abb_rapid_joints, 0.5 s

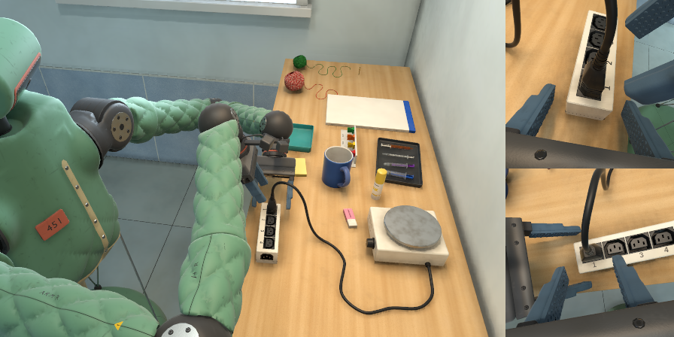R joints 98 4 -84 119 -107 96 97, 522 255 112, 44 13 -89, 28 -96 0, 52. L joints 8 64 2 136 -78 69 -28, 540 283 43, 22 -76 -62, -96 -28 0, 77. Torso joints 447. Base. Camera 774 -423 780, -29 71 -64, 93 37 0
T_ROB_R: MoveAbsJ [97.8,3.8,-83.5,119.0,-107.4,96.4,97.2], vmax, fine, tool0;
T_ROB_R: g_MoveTo 51.5;
T_ROB_L: MoveAbsJ [7.7,64.1,2.3,136.0,-77.6,69.1,-27.9], vmax, fine, tool0;
T_ROB_L: g_MoveTo 77.0;
Set_torso [447.4];
Set_base [0.0,0.0,0.0];

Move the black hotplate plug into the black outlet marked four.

T_ROB_R: MoveAbsJ [97.3,4.0,-84.1,118.7,-108.2,95.9,96.9], vmax, fine, tool0;
T_ROB_L: MoveAbsJ [8.8,62.9,-1.1,136.2,-80.4,68.1,-27.4], vmax, fine, tool0;
Set_base [-0.1,0.0,0.0];
